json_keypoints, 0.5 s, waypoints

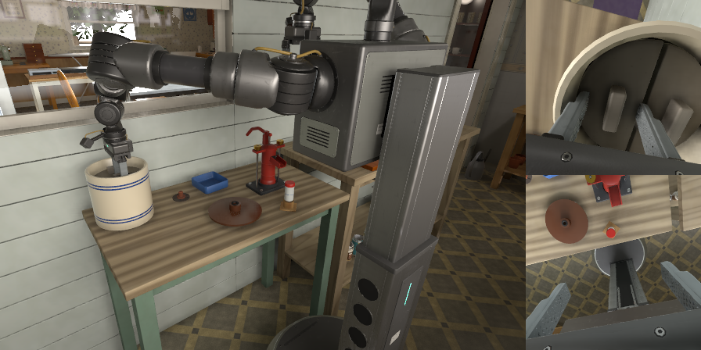R 316 -14 497, 0 0 -100, 0 -100 0, 110. L 564 503 170, 0 0 -100, 100 2 0, 58. Base. Camera -436 724 617, 71 -57 -42, -61 -79 3
{"right": {"points": [316.2, -14.1, 617.0, 316.3, 50.9, 497.0, 316.2, -79.1, 496.9]}, "left": {"points": [563.5, 503.3, 290.4, 602.6, 503.6, 170.5, 524.9, 502.4, 170.4]}, "base": [0.0, 0.0, 0.000]}

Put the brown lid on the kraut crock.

{"right": {"points": [316.2, -14.0, 617.0, 316.3, 51.1, 497.0, 316.2, -78.9, 497.0]}, "left": {"points": [558.2, 492.3, 323.2, 597.3, 492.7, 203.3, 519.6, 491.5, 203.1]}, "base": [-0.1, 0.0, 0.000]}
